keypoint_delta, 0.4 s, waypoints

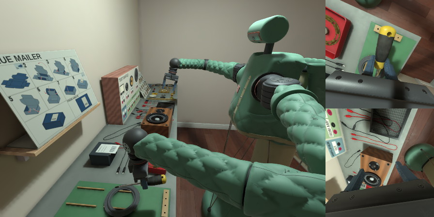R 52 359 1256, -23 95 -20, 91 28 29, 88. L -65 511 444, 10 99 7, 7 6 -100, 26. Base. Camera 1443, 0 40 92, 100 -1 0

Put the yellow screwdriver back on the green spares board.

R500500500 L497541421474498511484504459 B500500500
